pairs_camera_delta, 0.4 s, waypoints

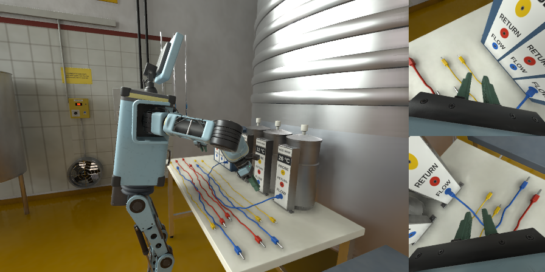R 256 249 942, 53 85 -4, -35 17 -92, 24. L -1 120 1626, 27 72 64, 88 9 -47, 24. Base. Camera 546, 1 -98 -18

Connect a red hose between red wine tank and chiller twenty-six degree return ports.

R: position x=-73 y=+11 z=-20 rotation rx=-0.6 ry=+26.4 rz=+5.3 | L: position x=-91 y=-5 z=+66 rotation rx=+0.4 ry=-27.1 rz=-5.1 grip=-1 | base forward=+0 left=+0 turn_left=+0.0
